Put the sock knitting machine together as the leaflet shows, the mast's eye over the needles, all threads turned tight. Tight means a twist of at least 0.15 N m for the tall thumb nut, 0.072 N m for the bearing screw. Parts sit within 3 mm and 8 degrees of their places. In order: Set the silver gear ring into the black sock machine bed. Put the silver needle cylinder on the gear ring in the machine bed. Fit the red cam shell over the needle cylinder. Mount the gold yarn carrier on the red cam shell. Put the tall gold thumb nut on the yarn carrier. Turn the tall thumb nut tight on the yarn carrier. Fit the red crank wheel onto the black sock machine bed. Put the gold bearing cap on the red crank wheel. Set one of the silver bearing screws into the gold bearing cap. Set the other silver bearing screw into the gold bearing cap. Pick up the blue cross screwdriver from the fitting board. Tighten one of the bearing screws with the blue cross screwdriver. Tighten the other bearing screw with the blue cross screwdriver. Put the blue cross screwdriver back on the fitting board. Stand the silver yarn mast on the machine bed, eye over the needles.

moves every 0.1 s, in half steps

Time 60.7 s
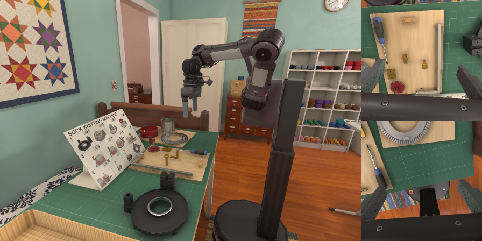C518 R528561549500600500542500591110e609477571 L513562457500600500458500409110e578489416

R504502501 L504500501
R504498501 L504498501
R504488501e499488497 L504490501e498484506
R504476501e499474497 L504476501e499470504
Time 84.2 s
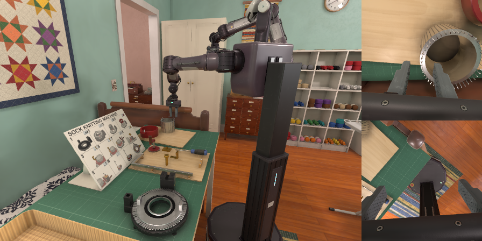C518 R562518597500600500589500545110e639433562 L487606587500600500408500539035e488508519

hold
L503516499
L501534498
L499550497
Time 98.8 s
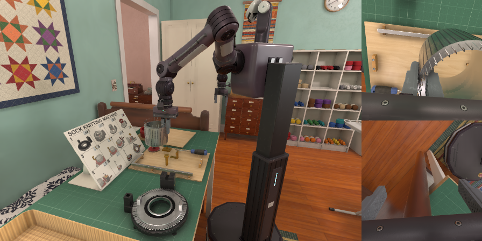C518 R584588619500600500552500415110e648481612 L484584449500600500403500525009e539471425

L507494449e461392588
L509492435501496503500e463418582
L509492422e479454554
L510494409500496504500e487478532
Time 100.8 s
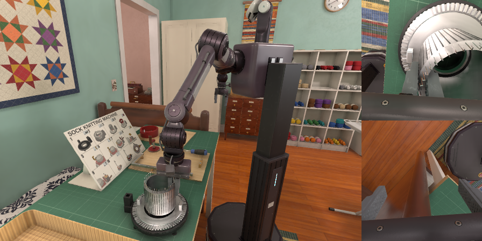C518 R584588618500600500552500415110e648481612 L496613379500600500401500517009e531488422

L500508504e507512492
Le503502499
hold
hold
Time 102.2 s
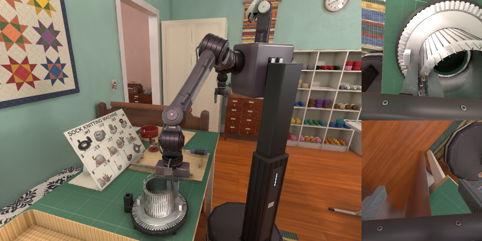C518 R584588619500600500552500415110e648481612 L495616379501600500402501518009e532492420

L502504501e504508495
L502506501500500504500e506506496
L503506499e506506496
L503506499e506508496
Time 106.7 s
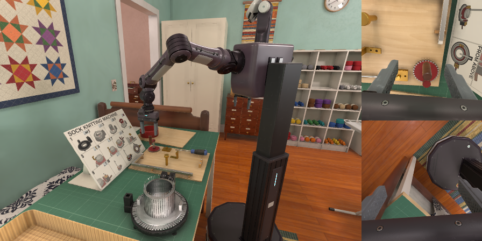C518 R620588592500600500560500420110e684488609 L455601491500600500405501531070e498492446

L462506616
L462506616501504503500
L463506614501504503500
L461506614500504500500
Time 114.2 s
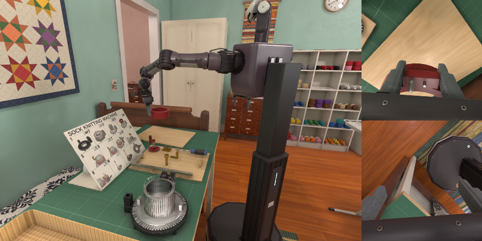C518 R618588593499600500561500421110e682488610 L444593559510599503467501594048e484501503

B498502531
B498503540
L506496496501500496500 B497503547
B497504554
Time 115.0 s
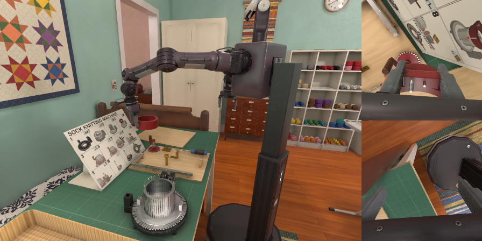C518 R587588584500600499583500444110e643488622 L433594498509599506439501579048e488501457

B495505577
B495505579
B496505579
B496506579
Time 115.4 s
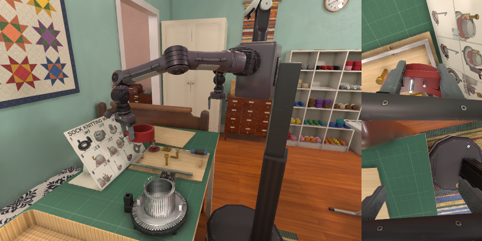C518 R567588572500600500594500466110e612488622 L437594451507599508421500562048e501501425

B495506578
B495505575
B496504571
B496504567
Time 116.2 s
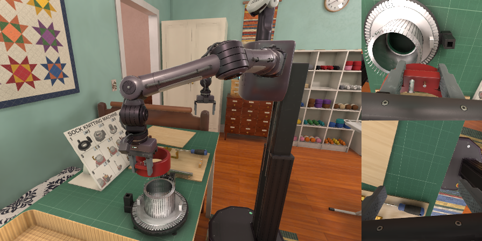C518 R541588542500600500600500506110e562488605 L470593379503599510403500526048e539501381

B499502532
B499501523
B499501513
B500501505
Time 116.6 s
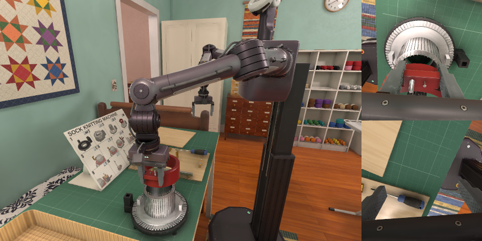C518 R537588535500600500599500513110e554488600 L479594368502599510402500519048e548501375

hold
hold
hold
hold
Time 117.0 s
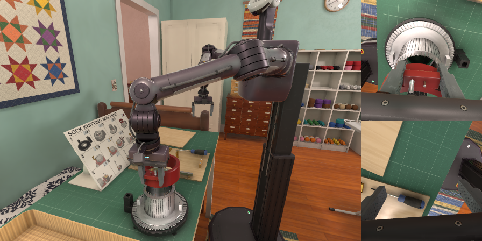C518 R537588535500600499599500514110e554488600 L479594368502599510402501518048e547501374

hold
hold
hold
L503492503
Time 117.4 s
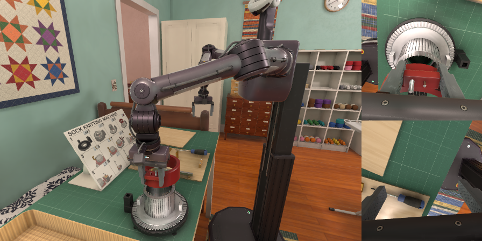C518 R537588535500600500599500514110e554488600 L479594368502599510402501518048e548501374

L503480503
L506468502
L505474498
L503490493
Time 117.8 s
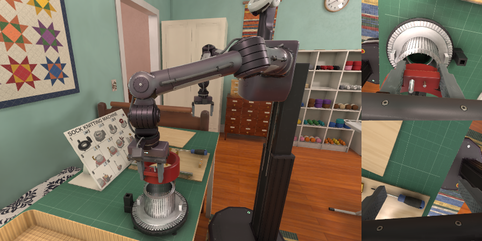C518 R537588535500600499599500514110e554488600 L479589367502599510402500518048e548499374

L501514487503498499500
L498530484
L500532489
L503524499504500500500
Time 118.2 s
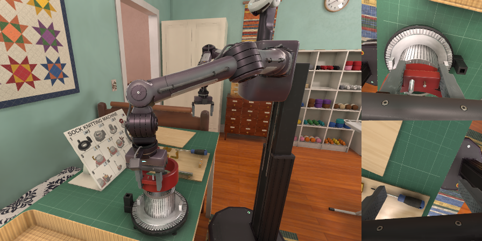C518 R537588535500600500599500514110e554488600 L478595363503599510402501517048e545503377

L505510504
L507498505
hold
hold
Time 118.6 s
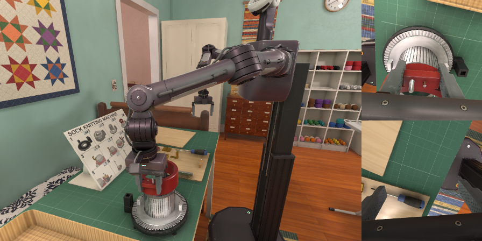C518 R537588535500600499599500514110e554488600 L478597363502599511402500518048e544504377

hold
hold
hold
hold
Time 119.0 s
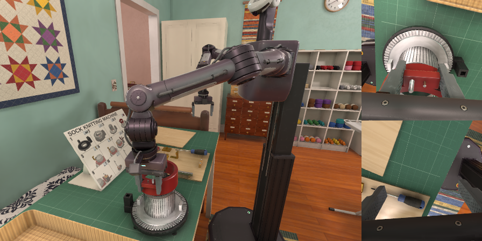C518 R537588535500600500599500514110e554488600 L477597363503599511402501518048e544504378

L508494507
hold
L509496506
hold
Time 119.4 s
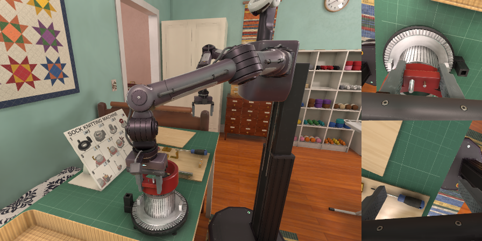C518 R537588535500600499599500514110e554488600 L478597363502599511402501517048e544504377

hold
L507502503
L507510503504500500500
L507514503
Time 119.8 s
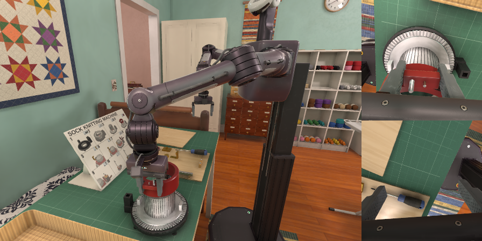C518 R537588535500600499599500514110e554488600 L478599363502599511402500517048e544505377

L505514504504500501500
L506516507
L507516505
L507516505
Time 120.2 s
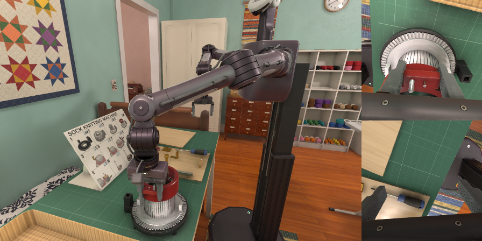C518 R537588535500600500599500514110e554488600 L478604363502599511402500517048e544507378

L507516505
L505522504
L505530504
L507534505
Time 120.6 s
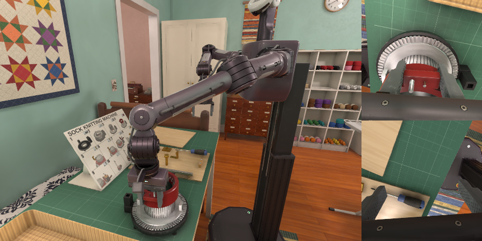C518 R537588535500600499599500514110e554488600 L478611363502599512401500517048e542511380

L507534505
L507536505
L507534505
L507530505
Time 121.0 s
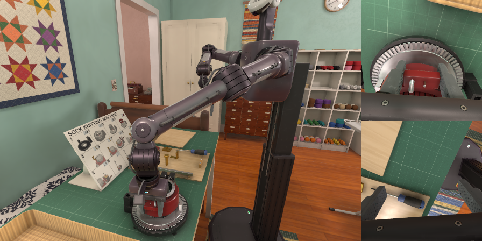C518 R537588535500600500599500514110e554488600 L478620363502599512401500517048e540517384

L507524505
L507516505
L506510507
L507502505
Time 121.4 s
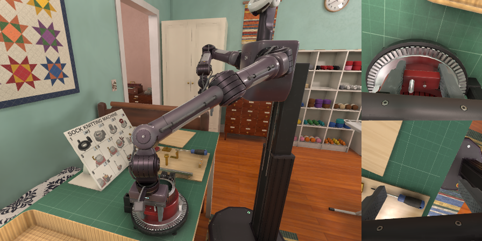C518 R537588535500600499599500514110e554488600 L478624363502599512402500517048e538521387

hold
hold
hold
L505502504499500502522
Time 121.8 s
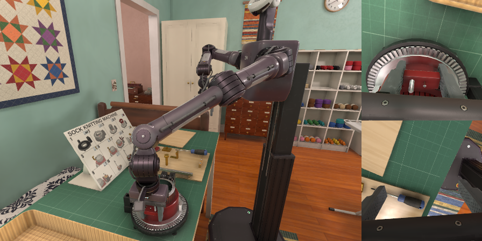C518 R537588535500600499599500514110e554488600 L478624363502599511402500517048e538522388

hold
hold
hold
hold
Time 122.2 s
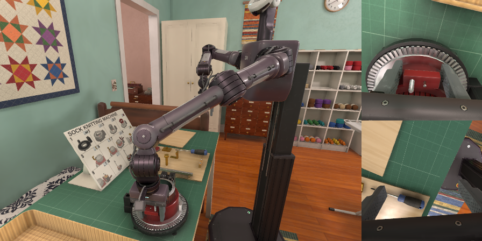C518 R537588535500600499599500514110e554488600 L478624363502599511402500518065e538521387

hold
L506500502
hold
L504488501
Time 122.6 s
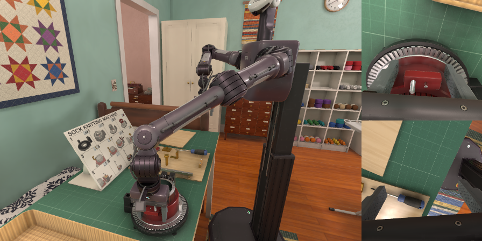C518 R537588535500600499599500514110e554488600 L479624363502599511402500517070e539521387

L503468499
L501444496500504500500
L502422494500512500500
L506418496499518502500
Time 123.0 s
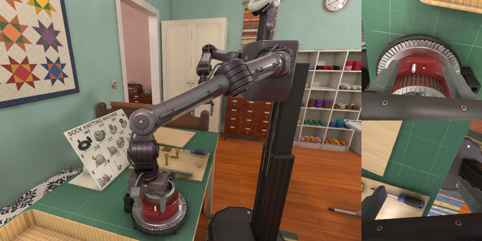C518 R537588535500600499599500514110e554488600 L478610362502599511403499523070e541513382

L507430505499524504500
L507450526499530504500
L511472554501534503500e514464486
L516486579500544504500
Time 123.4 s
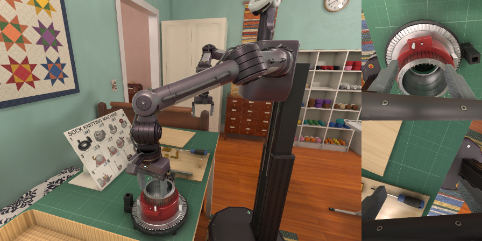C518 R537588535500600500599500514110e554488600 L480601370502599511412497546070e546504376

L517494597498556506500
L518498606498566506500
L518500606500570506500
L519500604500570506500
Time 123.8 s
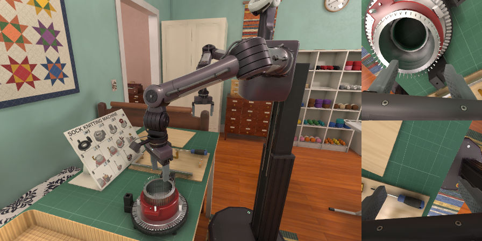C518 R537588535500600499599500514110e554488600 L483600392502600508446494584070e549500373

L517500599500568506500e483482515
L516502595500568506500e479482520
L517502593498568506500e475484525
L518502591498568506500
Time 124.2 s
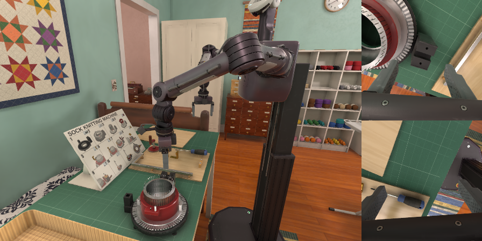C518 R537588535500600499599500514110e554488600 L486601413501600506497494600070e545497377

L516500590499570504500
L516500590499570504500
L516500590499570504500
L517502588499568504500
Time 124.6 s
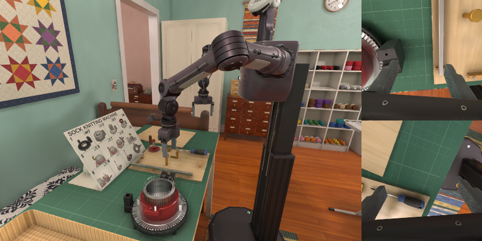C518 R537588535500600499599500514110e554488600 L489600433501600504549496587070e538495385

L516502590499568504500e462484558
L517502593499568504500e463480565
L516502595499570504500
L516502595499570502500
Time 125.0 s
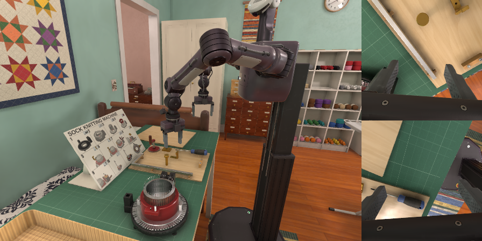C518 R537588535500600499599500514110e554488600 L492601454500600502587499549070e530492399

L517500599499568502500
L518506600497566501500
L518514600497564501500
L516524584499556502500
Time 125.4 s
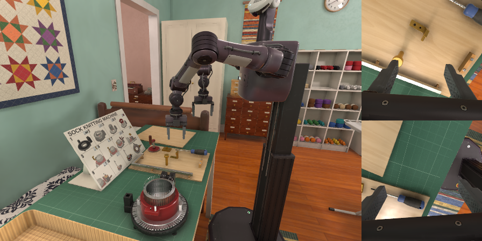C518 R537588535500600499599500514110e554488600 L496603476500600501600500501070e524491418

L511536558499542502500
L506554533499536502500
L503572514500536500500
L503570503500530500500e496550522
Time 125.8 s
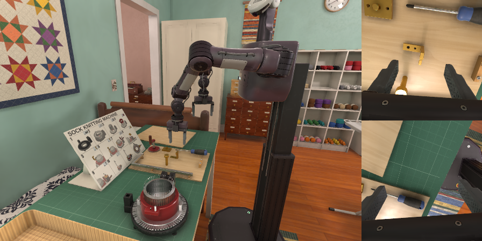C518 R537588535500600499599500514110e554488600 L497616483500600499596500472070e522498431

L503554499500518500500e498544510
L501534498499508502500
hold
L503502499502500501500
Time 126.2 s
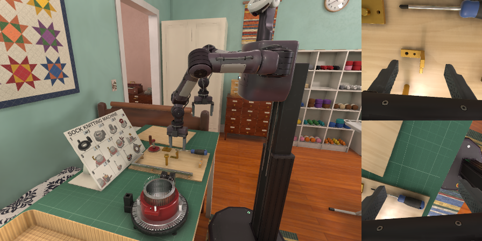C518 R537588535500600499599500514110e554488600 L497622484499600499594500466070e521504433

hold
hold
hold
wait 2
L500502496
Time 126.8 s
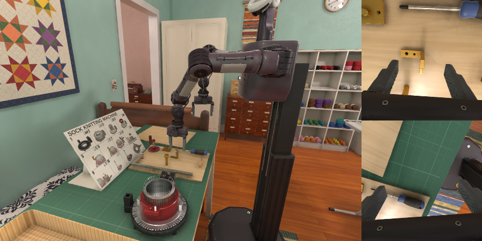C518 R537588535500600499599500514110e554488600 L497622484500600500594500466070e521504432

L498502493
L498502493
hold
L501502496
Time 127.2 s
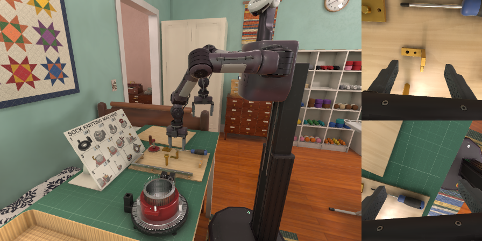C518 R537588535500600499599500514110e554488600 L496622483500600500594500467070e521504432

hold
L503502497500500500460
L504514500500500500460
L507530498500500500460e501534498
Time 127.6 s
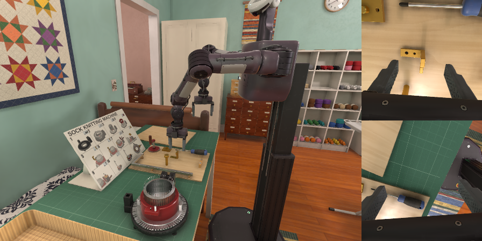C518 R537588535500600499599500514110e554488600 L496624483500600500594500466064e521505432

L505542498
L501546496500500500471
L501542498
L503532499e505524504
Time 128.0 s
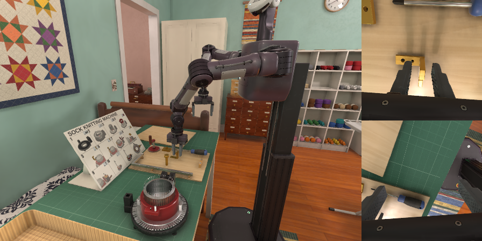C518 R537588535500600499599500514110e553488600 L496633483500600499594500466030e522513433

L504520500e503522497
Le501508498
hold
hold
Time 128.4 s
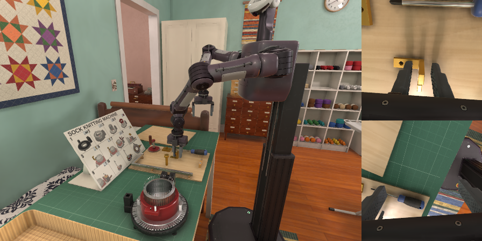C518 R537588535500600499599500514110e554488600 L497635483500600499594500466028e523516433

hold
hold
L501500498500500500472
hold
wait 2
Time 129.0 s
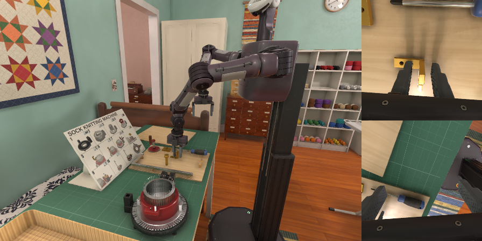C518 R537588535500600499599500514110e554488600 L497634483500600499594500466021e523516433

hold
hold
hold
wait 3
L501482498502494501500
